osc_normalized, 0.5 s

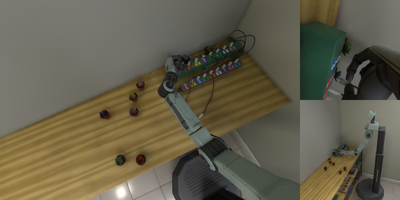R 761 -156 103, 9 -94 -33, 99 11 -2, 0, tips 23 41 129, 30 65 131, 8 55 74, -13 52 66. Base. Camera 347 191 840, 38 -8 -92, -45 -88 -11

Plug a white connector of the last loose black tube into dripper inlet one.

[0.005, -0.002, -0.094, 0.007, 0.000, 0.000, 1.00, 0.000, 0.000, 0.000, 0.000, 0.000, 0.000, 0.000, -0.006, 0.007, 0.000, 0.000, 0.000, 0.000, 0.000, 0.000]
